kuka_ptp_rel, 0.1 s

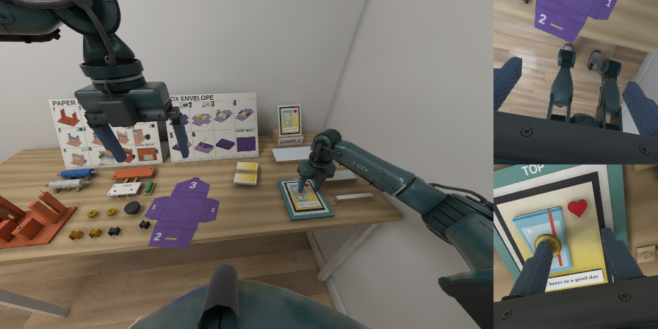R joints 53 46 -54 89 -114 96 34, 500 -288 34, 1 1 -100, -1 -100 -1, 54. L joints 134 37 -110 107 -55 89 -117, 391 142 313, 0 0 -100, 0 -100 0, 110. Torso joints 404. Base. Camera 114 -10 501, 76 -9 -64, -11 -99 0

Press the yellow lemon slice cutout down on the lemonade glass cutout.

R: PTP_REL {A1 -0.25, A2 -0.06, A3 -0.14, A4 -0.21, A5 -0.14, A6 -0.36, A7 -0.09}
L: PTP_REL {A1 -0.10, A2 -0.09, A3 -0.03, A4 -0.17, A5 -0.02, A6 0.00, A7 -0.09}
